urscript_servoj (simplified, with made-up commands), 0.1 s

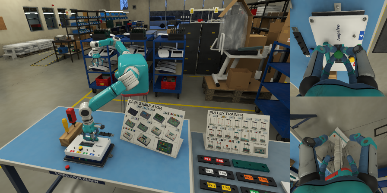R joints 110 93 -93 119 -66 89 45, 359 -360 322, -1 0 -100, -100 -1 1, 72, tips 0 -43 123, 43 0 123, 0 43 123, -43 0 123. L joints 44 108 -74 94 -71 61 107, 311 633 122, 0 -1 -100, -39 92 -1, 15, tips 0 14 120, 15 0 120, 0 -14 120, -14 0 120. Torso joints 554. Base. Camera 82 1439 800, -12 -88 -45, -99 15 -2
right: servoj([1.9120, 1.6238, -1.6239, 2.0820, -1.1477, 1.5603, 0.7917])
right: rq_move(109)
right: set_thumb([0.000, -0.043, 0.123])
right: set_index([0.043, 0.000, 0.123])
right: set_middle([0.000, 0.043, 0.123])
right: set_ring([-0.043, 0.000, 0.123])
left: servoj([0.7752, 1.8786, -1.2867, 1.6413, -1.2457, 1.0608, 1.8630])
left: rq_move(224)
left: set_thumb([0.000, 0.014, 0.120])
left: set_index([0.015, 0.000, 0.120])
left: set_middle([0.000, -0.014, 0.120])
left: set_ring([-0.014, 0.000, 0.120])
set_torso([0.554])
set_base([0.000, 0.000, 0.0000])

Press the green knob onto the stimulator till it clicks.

right: servoj([1.9130, 1.6242, -1.6234, 2.0803, -1.1464, 1.5625, 0.7902])
right: rq_move(110)
left: servoj([0.9123, 1.7751, -1.4158, 1.4300, -1.2172, 1.1018, 1.7595])
left: rq_move(254)
left: set_thumb([0.000, -0.012, 0.100])
left: set_index([-0.021, 0.000, 0.088])
left: set_middle([0.000, 0.022, 0.087])
left: set_ring([0.022, 0.000, 0.088])
set_base([0.000, 0.000, 0.0004])
